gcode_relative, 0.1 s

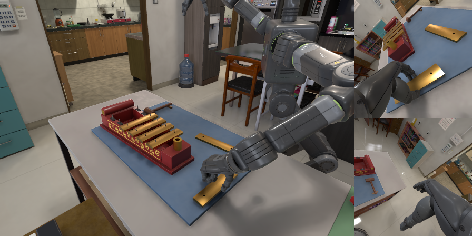R 435 -27 477, 0 0 -100, 100 0 0, 96, tips 15 -12 123, 21 106 124, 4 106 125, -13 107 122, -28 104 102. L 221 640 33, -1 0 -100, -86 52 0, 33, tips 15 -23 124, 24 -71 125, 6 -71 125, -10 -41 60, -21 -40 55. Base. Camera 209 1125 532, 24 -84 -49, -96 -27 -1

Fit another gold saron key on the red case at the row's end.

T1 G91 G1 X-0.5 Y-0.2 Z0.2
T2 G91 G1 X11.4 Y-6.9 Z18.1 A0.0 B0.0 C0.0 S18.0
T2 M100 (thumb) -0.5 1.1 0.7
T2 M100 (index) -0.1 -1.1 0.5
T2 M100 (middle) 0.1 -0.9 0.7
T2 M100 (ring) 0.1 -0.5 -1.6
T2 M100 (little) -0.2 -0.6 -1.2
